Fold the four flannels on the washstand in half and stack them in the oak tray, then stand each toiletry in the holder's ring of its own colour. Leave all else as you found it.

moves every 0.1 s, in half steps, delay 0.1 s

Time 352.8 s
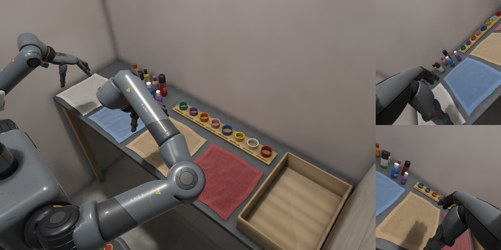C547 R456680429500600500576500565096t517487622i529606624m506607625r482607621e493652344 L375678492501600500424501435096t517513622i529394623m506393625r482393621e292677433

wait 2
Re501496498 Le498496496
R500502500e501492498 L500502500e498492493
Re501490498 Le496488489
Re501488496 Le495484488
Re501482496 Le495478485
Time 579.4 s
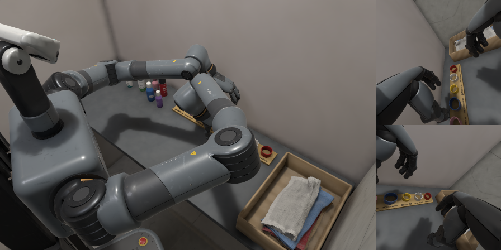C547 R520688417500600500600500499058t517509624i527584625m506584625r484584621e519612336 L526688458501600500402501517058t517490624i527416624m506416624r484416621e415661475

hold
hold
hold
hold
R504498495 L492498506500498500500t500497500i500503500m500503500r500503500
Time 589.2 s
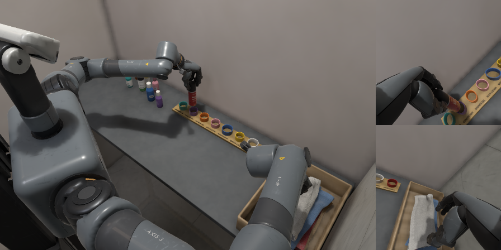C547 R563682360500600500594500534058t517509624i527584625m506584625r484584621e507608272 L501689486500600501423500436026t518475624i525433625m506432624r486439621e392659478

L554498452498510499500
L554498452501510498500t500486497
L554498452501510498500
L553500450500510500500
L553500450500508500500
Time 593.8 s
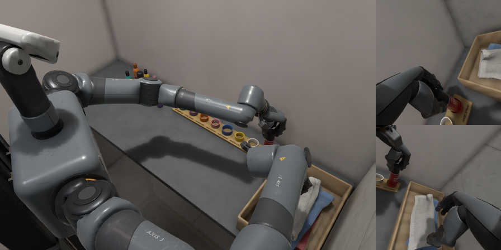C547 R563682359500600500594500534058t517509624i527584625m506584625r484584621e507608272 L571701427500600500405500469026t517475624i525433625m506432625r486439621e460659442

L500510500
L500510500
L500508500
L499504502
L499502502
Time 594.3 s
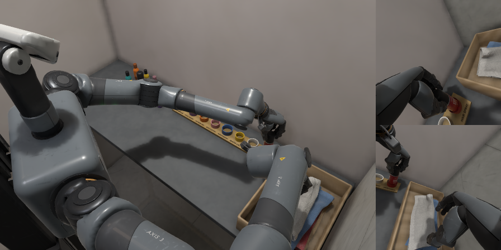C547 R563682359500600500594500534058t517509624i527584625m506584625r484584621e507608272 L571703427500600500405500469026t517475624i525433625m506432625r486439621e460660442

hold
L500502500
L500504500
L500500500
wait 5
Lt501488498m500505499
Lt500495499i500504499m500502499
L498500499t500501500i500499500m500499500
Lr500499500
Lt500501500i500498500m500498500r500498500
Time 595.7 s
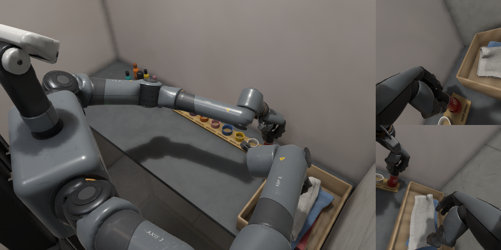C547 R563682359500600500594500534058t517509624i527584625m506584625r484584621e507608272 L571703427500600500405500469029t517477624i525432625m506431625r486439621e459660442

Lt500502500i500498500m500498500r500497500
Lt500504500i500496500m500496500r500495500
Lt500509500i501490500m500491500r499489500
Lt500509500i501490500m500491500r499484500
Lt500506500m500494500r499488500
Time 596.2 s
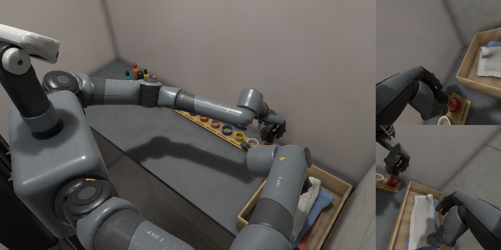C547 R563682359500600500594500534058t517509624i527584625m506584625r484584621e507608272 L571703427500600500405500469046t517484624i526422625m506422625r485427621e459660442

Lr499492500
Lr500497500
hold
L500494500
L500486500
L500478500
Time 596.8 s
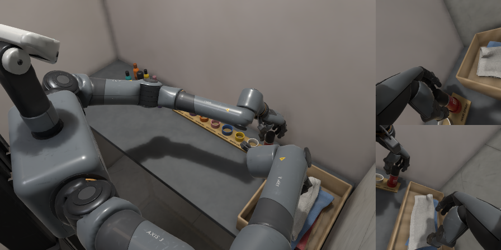C547 R563682359500600500594500534058t517509624i527584625m506584625r484584621e507608272 L571703427500600500405500469051t517487624i527420625m506420625r484420621e460660442

L500472500
L500468500
L500466500
L500476500
L500490500
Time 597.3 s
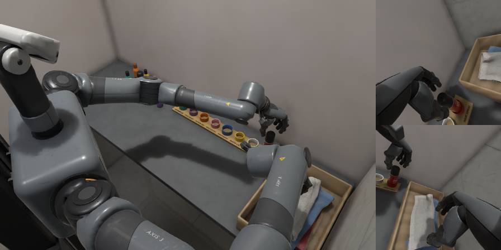C547 R563682359500600500594500534058t517509624i527584625m506584625r484584621e507608272 L571695427500600500405500469051t517487624i527420625m506420625r484420621e460657443

hold
hold
L493498505500498500500t500501500m500499500r500499500
L488494508
L484490513500498500500
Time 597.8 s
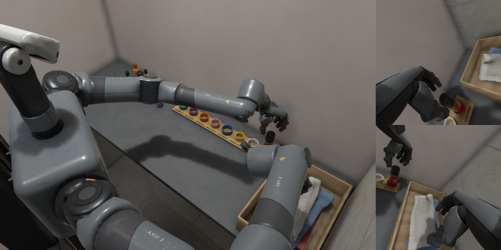C547 R563682359500600500594500534058t517509624i527584625m506584625r484584621e507608272 L570694428500600500405500468051t517487624i527420625m506419625r484419621e459658444

L481486516500496500500
L477484517500496500500
L473484519500496500500
L469488524500494500500
L467490527500494500500
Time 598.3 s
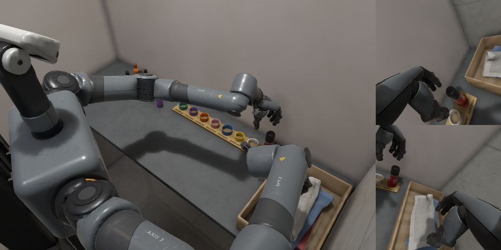C547 R563682359500600500594500534058t517509624i527584625m506584625r484584621e507608272 L564690433501600500406501465052t517488624i527420625m506419625r484419621e454659450

L461494530499494502500
L457494535499494502500e465506535
L452498538500492500500e460506537
L449496541500492500500
L445496543500492500500
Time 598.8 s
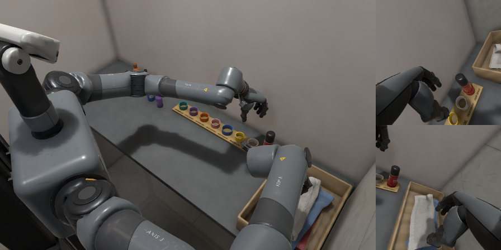C547 R563682359500600500594500534058t517509624i527584625m506584625r484584621e507608272 L551689442501600500409501459052t517488624i527420625m506419625r484419621e444662460

L444496544502492501500
L443498546500492503500
L441498547499492502500
L441498547500492500500
L441498547500492500500
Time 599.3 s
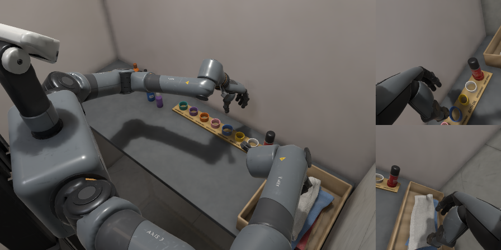C547 R563682360500600500594500534058t517509624i527584625m506584625r484584621e507608272 L534688456501600500413501451052t517488624i527420625m506419625r484419621e429665468

L441498547499492502500e443496527
L441498547500492503500
L442498550502492501500
L441500547500492500500
L441498547500492500500
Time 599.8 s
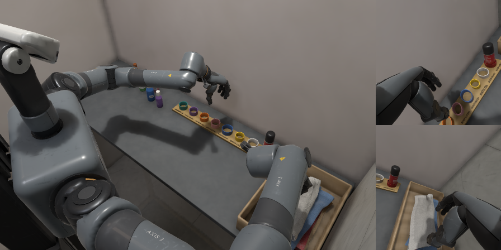C547 R563682359500600500594500534058t517509624i527584625m506584625r484584621e507608272 L520688468501600500416501445052t517488624i527420625m506419625r484419621e413664474

L440498549500492500500
L442498550499492502500
L441500547500492503500
L441500547502492501500e437478509
L441500547500492500500
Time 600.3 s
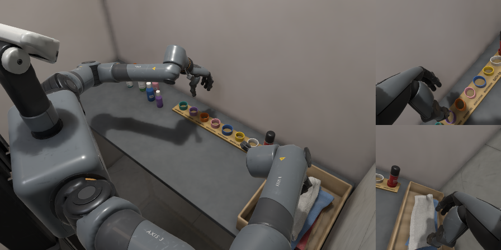C547 R563682360500600500594500534058t517509624i527584625m506584625r484584621e507608272 L504688481500600500421500439052t517488624i527420625m506419625r484419621e395661477

L440500549500492500500
L441500547500492500500
L440500549
L439500548499494502500
L437500549502492501500
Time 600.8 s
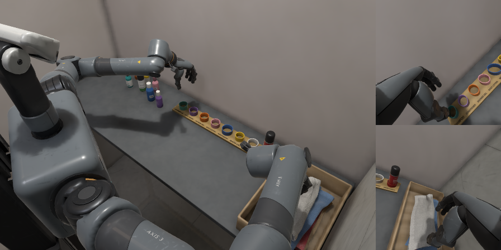C547 R563682360500600500594500534058t517509624i527584625m506584625r484584621e507608272 L486687495500600500425500434052t517488624i527420625m506419625r484419621e378655476

L437502552502492501500
L439502550500494500500
L437502549500494500500
L436502551502492501500
L437502549500492503500
